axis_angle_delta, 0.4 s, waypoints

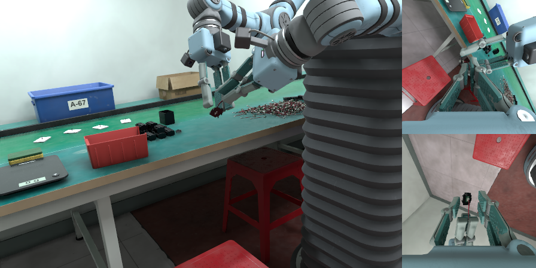R 564 -30 951, 25 45 -86, -92 -15 -35, 38. L 558 13 969, 12 -85 -52, -54 -50 68, 3. Camera 920 484 1068, -50 -82 -29, -84 54 -8

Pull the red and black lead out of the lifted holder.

right position: 0.1 0.2 -0.4; rotation: 0.64 -0.54 -0.54 7.1
left position: -0.1 0.0 0.0; rotation: 0.43 0.28 0.86 0.4; gripper: 0.0
